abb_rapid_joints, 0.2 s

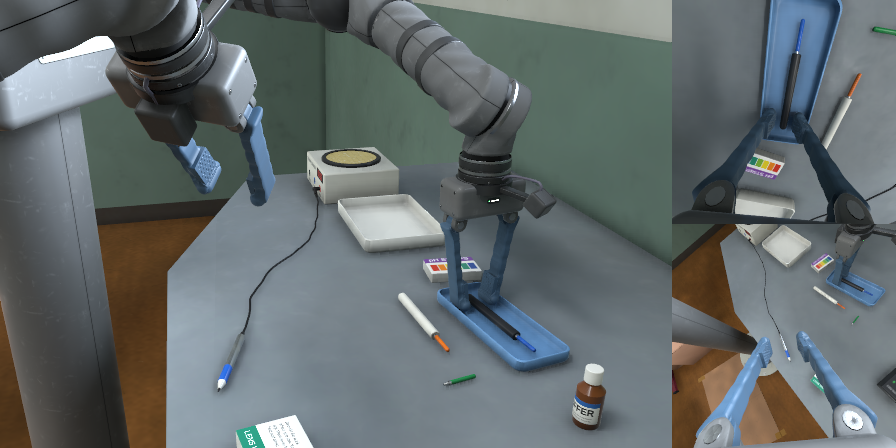R joints 29 69 -19 123 -100 99 113, 395 -238 242, 0 64 -77, 99 -12 -10, 40. L joints 83 2 -111 52 121 -82 17, 630 1 21, 1 0 -100, -83 -55 0, 26. Camera 607 -787 427, -19 91 -37, 98 20 0
T_ROB_R: MoveAbsJ [28.9,68.7,-18.9,123.4,-100.4,98.8,112.5], vmax, fine, tool0;
T_ROB_R: g_MoveTo 40.0;
T_ROB_L: MoveAbsJ [83.3,1.6,-110.7,51.7,121.1,-81.8,16.9], vmax, fine, tool0;
T_ROB_L: g_MoveTo 26.3;

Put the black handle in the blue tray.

T_ROB_L: MoveAbsJ [85.8,2.7,-110.0,54.4,122.6,-84.0,18.9], vmax, fine, tool0;
